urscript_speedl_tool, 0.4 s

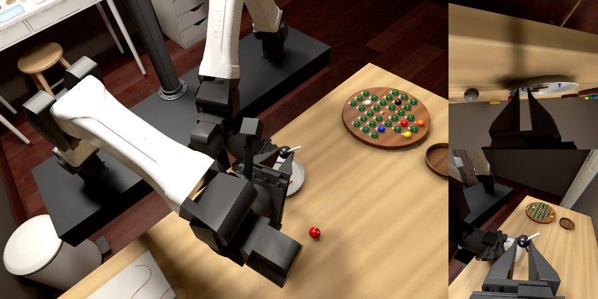R 32 429 296, 46 50 73, 86 -3 -52, 22. L -5 612 353, 62 66 -43, 57 0 82, 16. Camera 1429, -13 79 59, 99 17 0

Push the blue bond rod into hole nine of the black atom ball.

speedl(in_tool([0.000, 0.000, 0.000, 0.00, 0.00, 0.01]), a=5) # right
rq_move(215) # right
speedl(in_tool([-0.001, -0.004, 0.001, 0.02, -0.01, -0.01]), a=5) # left
rq_move(208) # left
